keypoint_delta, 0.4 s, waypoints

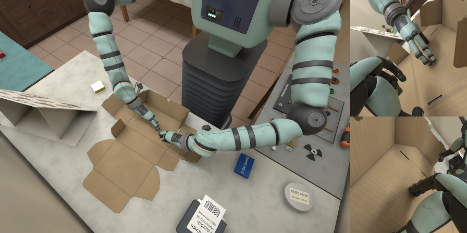R -128 671 354, 1 100 -2, 76 -2 -64, 81, tips 13 -11 103, 17 89 104, 4 89 104. L -33 634 242, -21 97 9, 91 23 -35, 32, tips 13 -9 91, 13 -70 92, 6 -37 63. Base. Camera 684, -2 87 49, 100 2 0

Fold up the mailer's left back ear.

R502507499497498504497502504t500500500i500501499m500501501 L482506447532498493515509472t500500500i500500500m500500500 B500500500
